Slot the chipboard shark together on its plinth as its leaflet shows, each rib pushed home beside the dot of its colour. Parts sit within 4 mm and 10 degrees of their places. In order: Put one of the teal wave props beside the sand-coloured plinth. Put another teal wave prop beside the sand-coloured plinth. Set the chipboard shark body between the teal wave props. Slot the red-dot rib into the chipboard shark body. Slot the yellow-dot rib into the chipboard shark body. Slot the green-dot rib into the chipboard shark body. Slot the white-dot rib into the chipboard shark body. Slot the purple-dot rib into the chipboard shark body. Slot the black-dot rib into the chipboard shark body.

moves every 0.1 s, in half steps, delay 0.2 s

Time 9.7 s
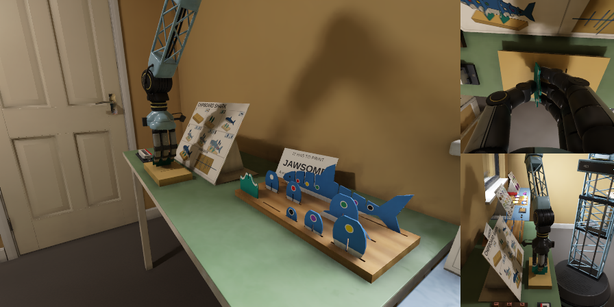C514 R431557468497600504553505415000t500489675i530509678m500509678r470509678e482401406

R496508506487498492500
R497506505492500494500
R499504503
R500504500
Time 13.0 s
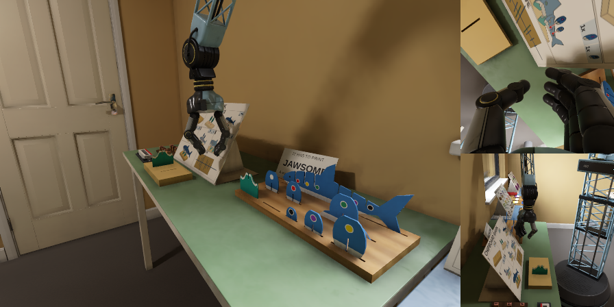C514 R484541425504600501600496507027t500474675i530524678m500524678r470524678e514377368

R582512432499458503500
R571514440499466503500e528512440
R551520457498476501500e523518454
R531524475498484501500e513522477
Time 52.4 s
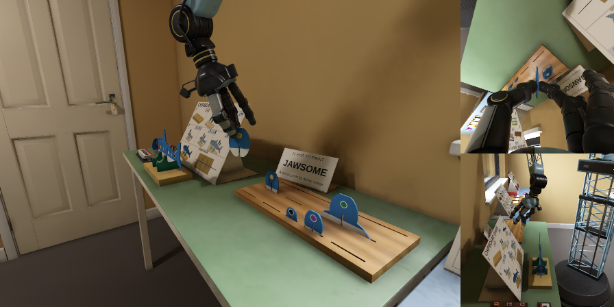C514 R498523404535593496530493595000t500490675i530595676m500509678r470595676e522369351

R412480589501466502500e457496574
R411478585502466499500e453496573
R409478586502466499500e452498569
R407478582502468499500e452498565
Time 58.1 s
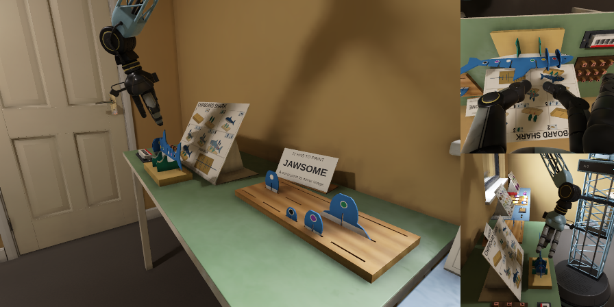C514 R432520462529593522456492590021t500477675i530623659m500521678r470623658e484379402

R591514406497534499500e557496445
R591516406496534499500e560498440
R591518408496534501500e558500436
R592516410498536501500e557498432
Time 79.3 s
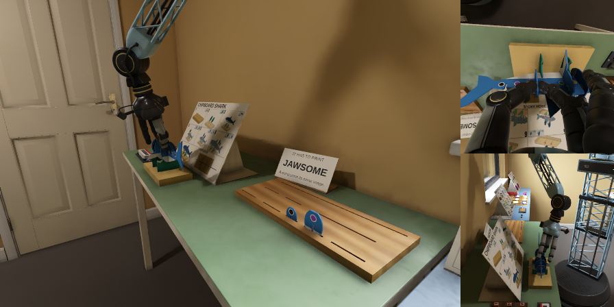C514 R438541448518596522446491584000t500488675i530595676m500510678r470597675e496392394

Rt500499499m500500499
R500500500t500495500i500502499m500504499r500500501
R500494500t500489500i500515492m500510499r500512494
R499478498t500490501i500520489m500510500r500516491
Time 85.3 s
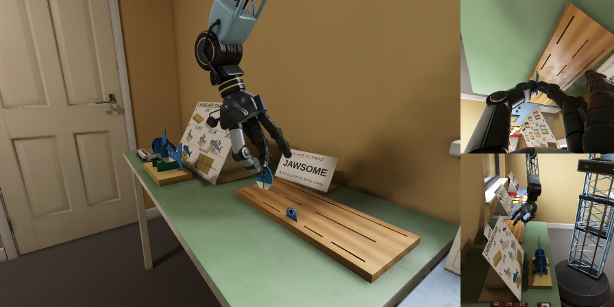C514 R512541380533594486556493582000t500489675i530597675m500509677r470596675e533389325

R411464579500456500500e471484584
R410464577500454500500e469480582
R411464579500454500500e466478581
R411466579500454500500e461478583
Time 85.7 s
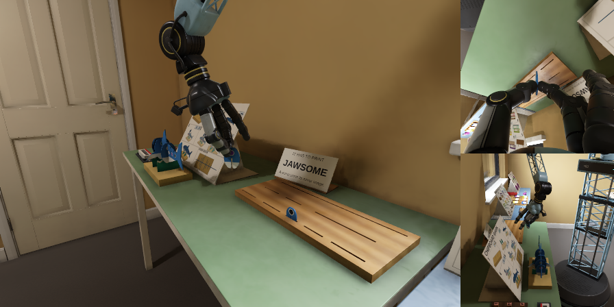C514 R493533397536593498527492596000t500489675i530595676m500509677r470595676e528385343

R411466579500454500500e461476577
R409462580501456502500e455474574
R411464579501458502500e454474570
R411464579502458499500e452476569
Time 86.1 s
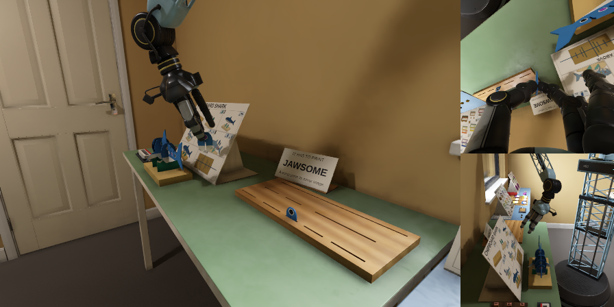C514 R474525414535593510493492599000t500489675i530595676m500509677r470595676e520380360

R413466578502458499500e450476565
R414474578501462502500e451482561
R419488574501466502500e454496558
R440520554500472500500e464524550
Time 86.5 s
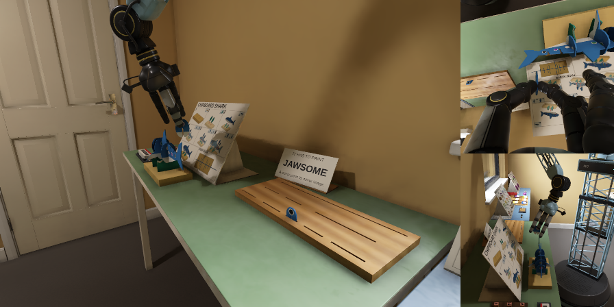C514 R455518431530593520463492592000t500489675i530595676m500509677r470595676e509375375

R463548534500478500500e481546536
R483556512501488502500
R497544503503496501500
R499524498
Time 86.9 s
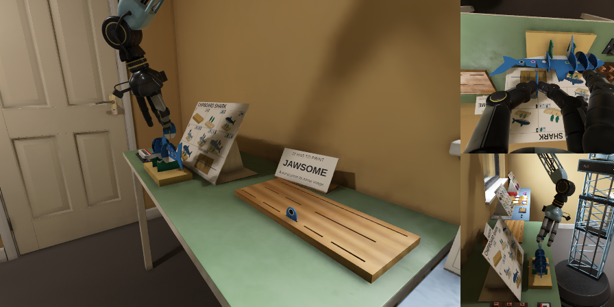C514 R443524441526593525446493584000t500489675i530595676m500509677r470595676e501378386

hold
hold
hold
R503504501500498500500
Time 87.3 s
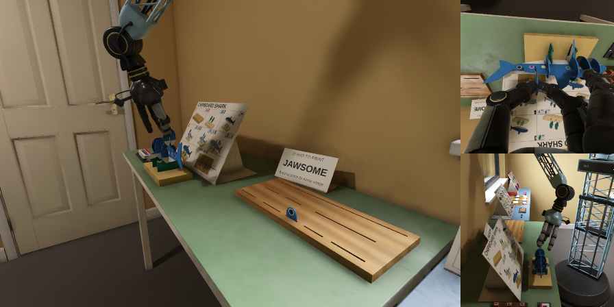C514 R443528441525593526446492584000t500489675i530595676m500509677r470595676e501383388

R503510501500496500500
R501516502
R500520500500498500500e503518501
R500524500e503526501
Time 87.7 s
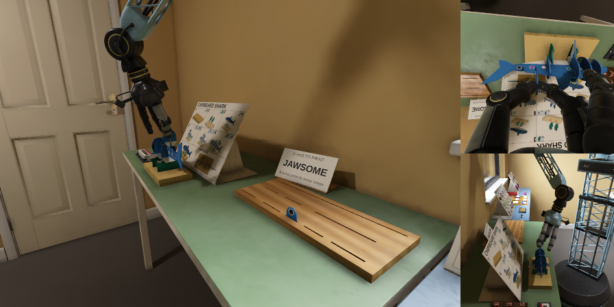C514 R443530441525593526444492583000t500489675i530595676m500509677r470595676e501384388

R500528500e499528504
R500528500e499526504
R500522500
R499516498
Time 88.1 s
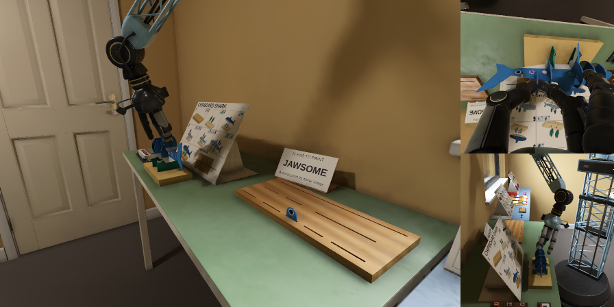C514 R443535441525593526444492582000t500489675i530595676m500509677r470595676e501389389

R499514498
hold
hold
hold
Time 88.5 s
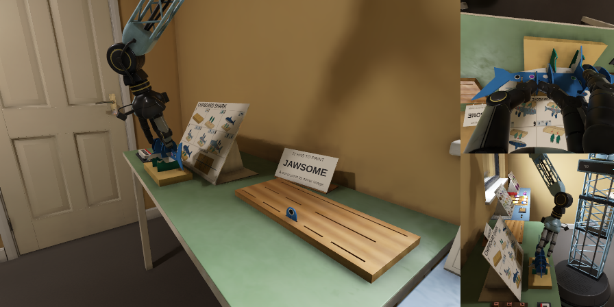C514 R443539441525593526444492582000t500489675i530595676m500509677r470595676e500392390

Rt500515493m500476487
R500498500t500505498m500491497
Rt500499500m500500501
Rm500501500
Rt500499500
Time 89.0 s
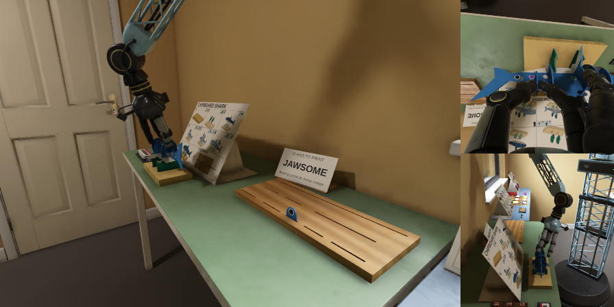C514 R443539441525593526444492582000t500488675i530595676m500509678r470595676e500392390

Rm500500499
R500496500t500497499i500502499m500503499r500502499
R500492500t500492499i500511494m500508499r500511495
R500476500t500489500i500519489m500511500r500516491e503482495
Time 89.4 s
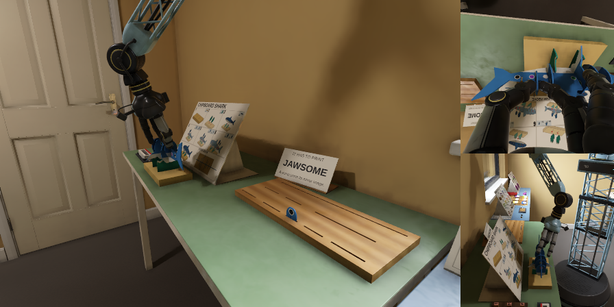C514 R443538441525593526444492582001t500486675i530595676m500511678r470595676e500392390

R501460497t500492501i500520488m500508501r500520488e505468490
R515444489498508501500t500496501i500517488m500504501r500518488e512452479
R531440475498516501500i500511491r500513491e522446465
R559456450496526501500i500507494r500507494e537454447
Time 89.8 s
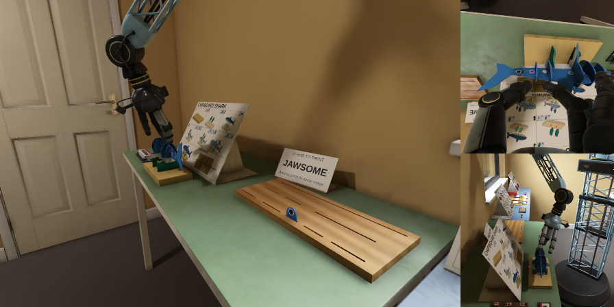C514 R444532441525593526444492583020t500477675i530615665m500521678r470614665e501388388

R584482431495536504500i500504497r500503497e550472430
R596504423495544504500r500502498e558490421
R597518419495548504500i500501499r500503497e555506420
R597522419495550504500e554510416
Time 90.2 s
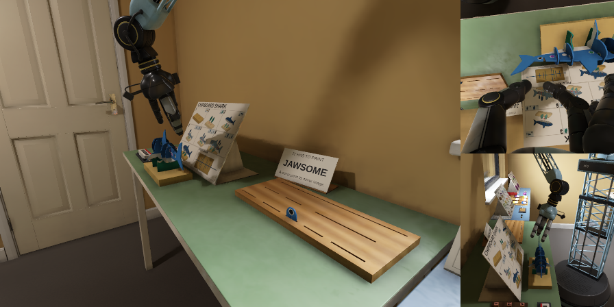C514 R458525430528594518464493593021t500477676i530624657m500521678r470621660e509379378

R597522419497552505500r500505496e553510408
R597522419497552505500r500503497e546508411
R599524418497552505500r500503497e545508402
R599522420498554507500e538510400
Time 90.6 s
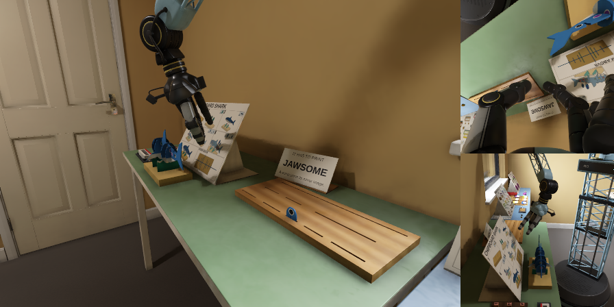C514 R478529412528596505500494600021t500477676i530624657m500521678r470623659e520381359

R599522420498554507500e535510397
R599522418500552506500e529504399
R599522418500552506500e524506401
R597524419500550506500e520510398
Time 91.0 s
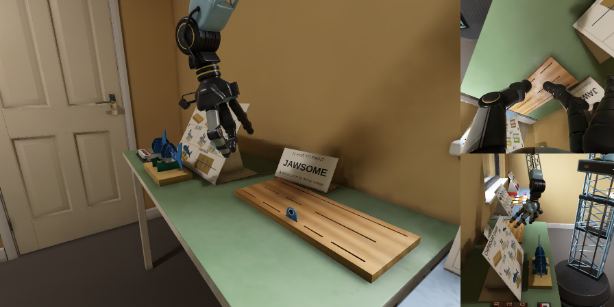C514 R500534395523597494539497592021t500477676i530624657m500521678r470624657e529383338

R597526419502548506500e516516397
R594532422502546506500e512520409
R584542429501542504500e508530425
R560558452503534501500e507546451
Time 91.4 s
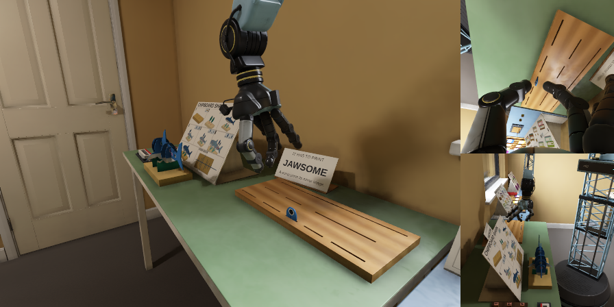C514 R520540377515598487570499572021t500477676i530624657m500521678r470624657e534385316

R535570471503526501500e505560477
R515562489501514502500e503552497
R505546496500504500500e501542504
R499524498
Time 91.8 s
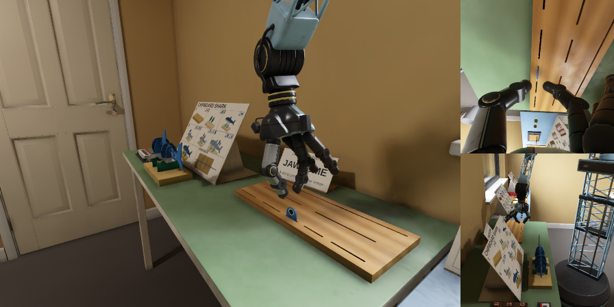C514 R532553368509599485585500553021t500477676i530624657m500521678r470624657e535394305

hold
hold
hold
R500512500t500501500m500498500
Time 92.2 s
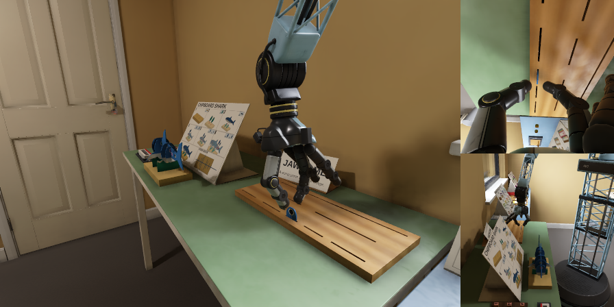C514 R532557368509598485585500553021t500477676i530624657m500521678r470624657e535399305

R500524500500502500500t500505500m500494500
R501528502
R501520502t500505500m500494500
R500512500t500505500m500494500
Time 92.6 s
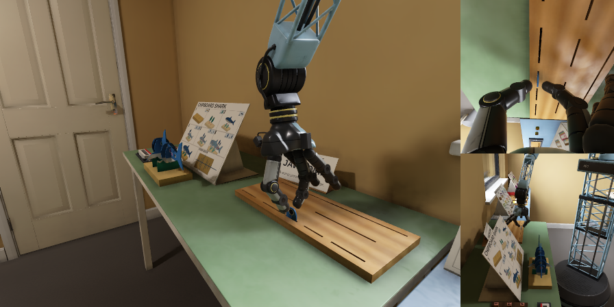C514 R532560368509598485585500552016t500479676i530624657m500518678r470624657e535401306

R500504500t500505500m500494500
R500500500t500505500m500494499
Rt500505500m500494499
Rt500505500m500496500
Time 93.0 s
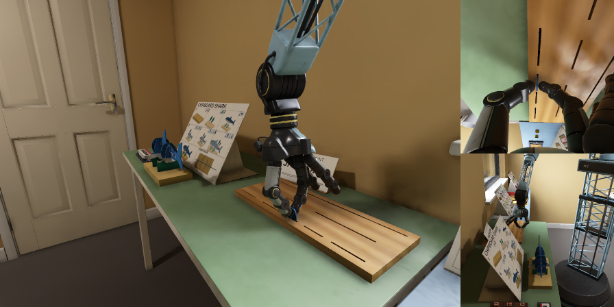C514 R532563368509598485585500552003t500485676i530624657m500511678r470624657e535404307

Rt500506497i500498502m500489495r500498502
Rt500513493i500495504m500477487r500493506
Rt500519489i500493506m500467480
R499496498504498492500i500492506m500469482r500492506
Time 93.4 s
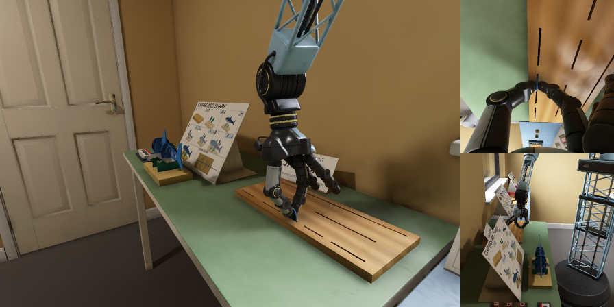C514 R532562368509598485585500552000t500487676i530624658m500509678r470624658e535403307

R497488499508498487500t500519490i500492506r500492506
R496472499506498492500t500519491i500492506m500469482r500492506e501478485
R491458505501496497500i500492505r500492505
R470452525500486500500i500492505r500492505
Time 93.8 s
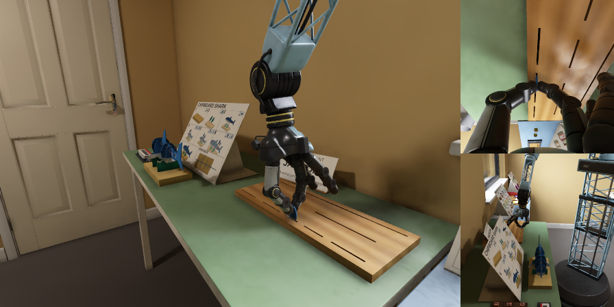C514 R532561368515598489585493553000t500488675i530614665m500508677r470614666e535402306

R446454546500474500500i500492505r500492505e498464537
R424456564500462500500i500492505r500492505e495474554
R411458573500456500500i500492504r500493504e493474568
R406458578500450500500i500491504e490472582
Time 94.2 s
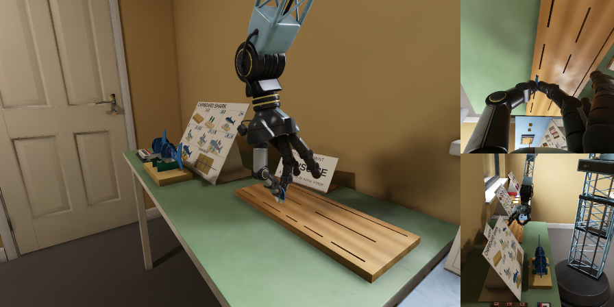C514 R524551374517598492576493564000t500488675i530605671m500508677r470604672e535395309

R405458581500448500500e485472587
R405458581500446500500e480472591
R406458578500444500500r500498501e476470591
R404458579500444500500e473466589
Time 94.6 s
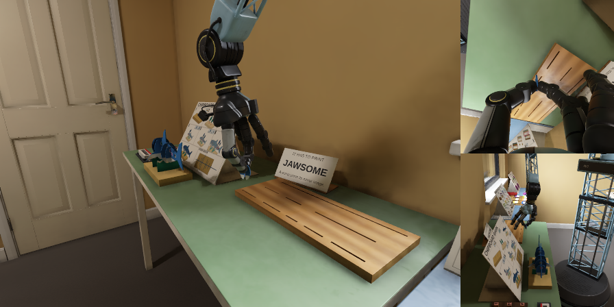C514 R504542391519598498548492587000t500488675i530595675m500508677r470599675e533389324

R404458579500444500500e469468589
R404458579500444500500e464466588
R406458576500444500500e458464588
R407456580500446500500e455462585
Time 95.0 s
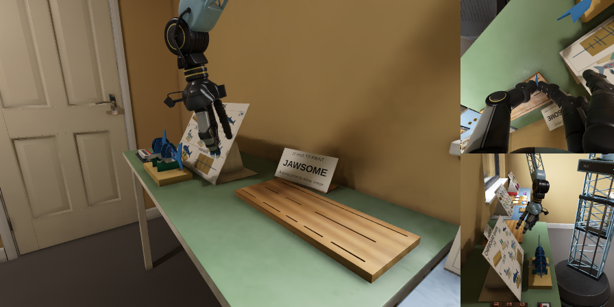C514 R484533408519598506508492599000t500488675i530595676m500508677r470597676e527382344

R405458581501448502500e453466579
R406464578501452502500e449472579
R413476574501456502500e451484574
R433514557500462500500e464514563
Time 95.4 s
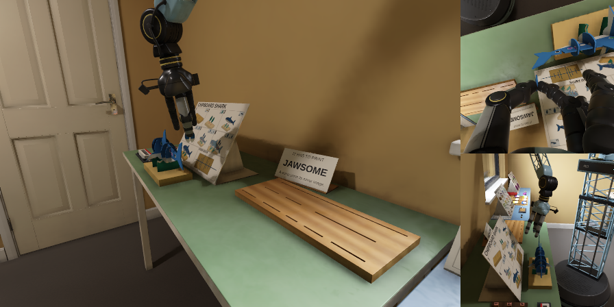C514 R463524425515598513469492595000t500488675i530595676m500508677r470597676e517375362

R457548536502472499500e478544548
R480558517503484501500e491550529
R493544504e501540510
R498524501e503524503
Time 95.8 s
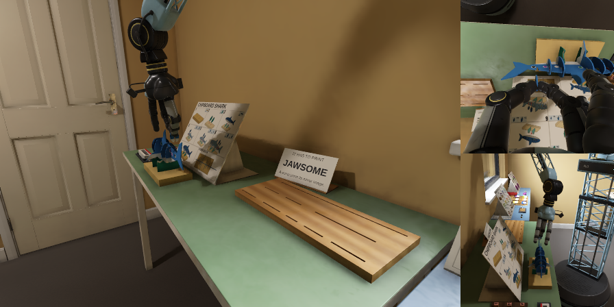C514 R450529435511598516446492584000t500488675i530595676m500508677r470597676e509377376

Re504508499
hold
hold
R499504498
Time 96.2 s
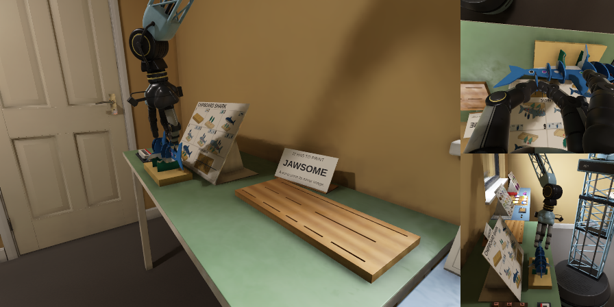C514 R450533436510598517445491583000t500488675i530595676m500508677r470597676e509382378

R497510499
R498514501
R498516501
R500518500e501522502
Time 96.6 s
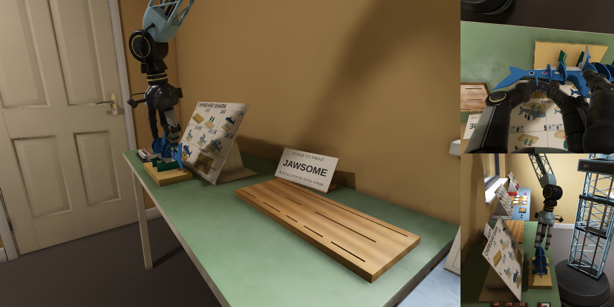C514 R450535436510598517446491583000t500488675i530595676m500508677r470597676e509383378

R500518500e501522502
R500514500e501514502
R500510500e499512503
Re500508500
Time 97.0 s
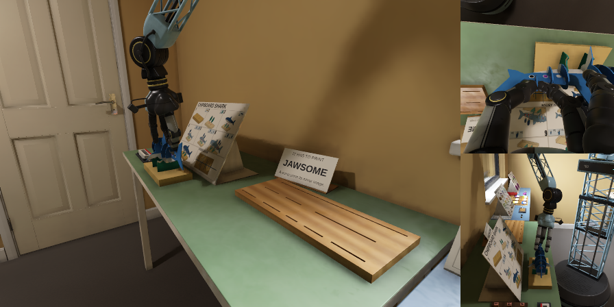C514 R450538436511598517446491583000t500488675i530595676m500508677r470597676e509387379

hold
hold
hold
Rt500514493m500476487
R500498500t500505498m500491496
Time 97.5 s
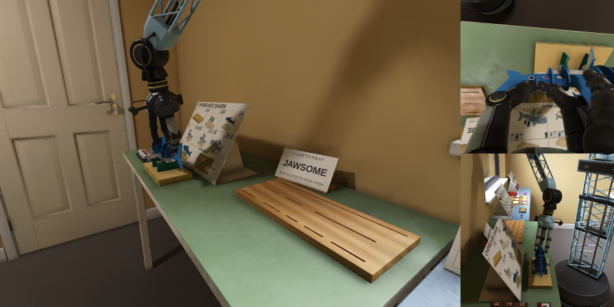C514 R450539436511598517446491583000t500488675i530595676m500508677r470597676e509388379

Rt500499500m500500501
Rm500501500
Rt500499500
Rm500500499
Rt500497499i500502499m500503499r500502499
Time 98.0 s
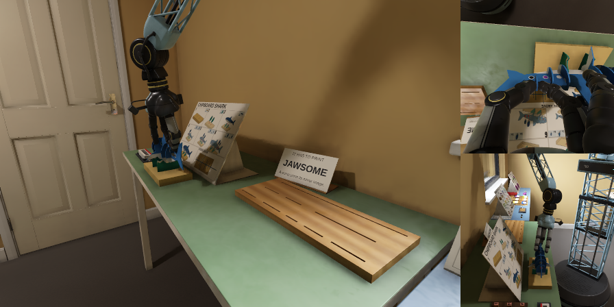C514 R450539436510598517446491583000t500487675i530595676m500510679r470597676e509388379

Rt500494500i500511495m500507500r500510494
Rt500493500i500516491m500507500r500516490
Rt500496501i500520488m500504500r500516490
Rt500499501i500518488m500501500r500516489
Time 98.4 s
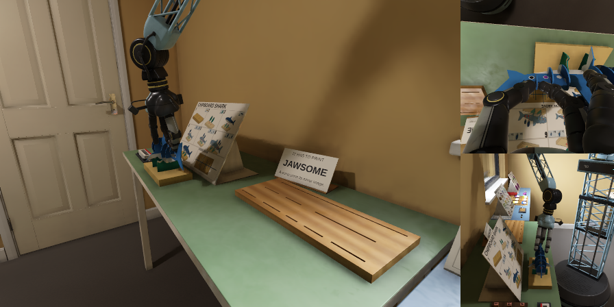C514 R450539436510598517446491583006t500484675i530598674m500513678r470600674e509388379

Ri500513490r500512491
Ri500507494r500508493
R499494503i500504497
R496488506501500502500i500503498r500503498
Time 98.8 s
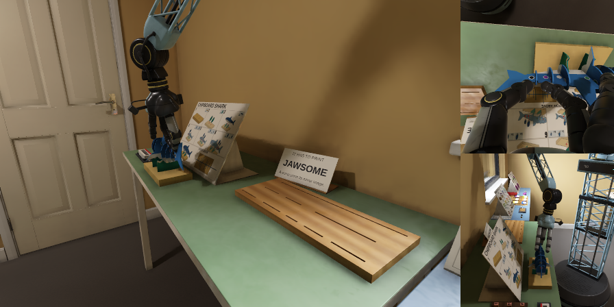C514 R450539436510598517446491583013t500480676i530620661m500517678r470620661e509388379

R494490513511502509500
R494494519520504514500
R498500511517502513500
R499506504e521520474
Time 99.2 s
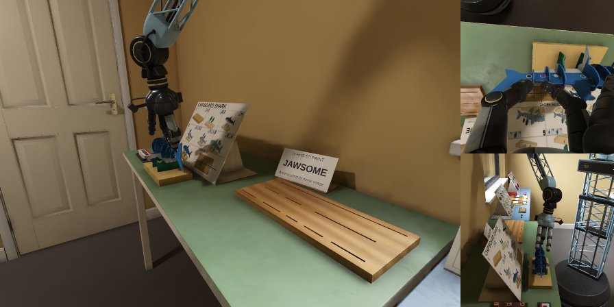C514 R449538437508598520446487583013t500481676i530625657m500517678r470625657e510387377

Re509518489
R500504500
R502502499
hold
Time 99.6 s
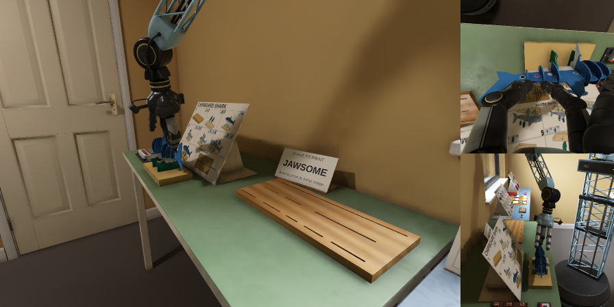C514 R448538439503596527448478583013t500481676i530625657m500517678r470625657e515392372

hold
hold
R500480500t500498500m500503500
R500458500t500494500m500506500
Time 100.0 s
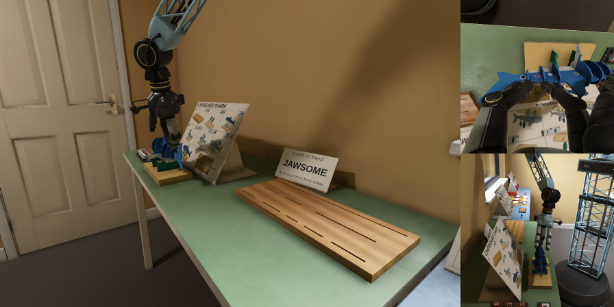C514 R448538439503596527448478583013t500481676i530625657m500517678r470625657e515392371

R498432501495502497500t500491500m500509500e489428504
R498418501490502495500t500489500m500511500e472410516
R488408508484502491500t500488500m500512500e454396533
R474406517482504489500t500488500m500512500e439400544
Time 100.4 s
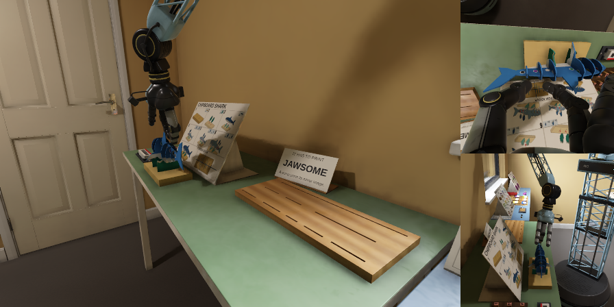C514 R448530439503596526448479583023t500476676i530625657m500522678r470625657e514384371

R460418526481504487500t500488500m500512500e435422552
R453436529483502489500t500488500m500511500
R458454525487502492500t500489500m500510500
R466470518490502495500
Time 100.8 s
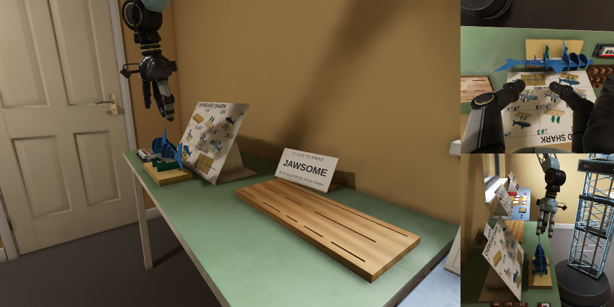C514 R444512442511598516449492586050t500463676i530625657m500536678r470625657e503365379

R482484510
hold
hold
hold
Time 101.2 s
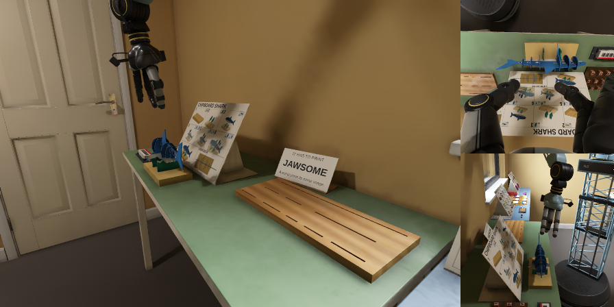C514 R437505445515598509450500587069t500453676i530625657m500546678r470625657e495360386

hold
hold
hold
hold
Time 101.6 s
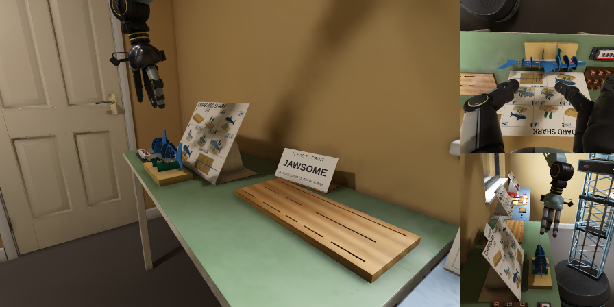C514 R437505446515598509450500587070t500452676i530625657m500546678r470625657e495360386

hold
hold
hold
hold
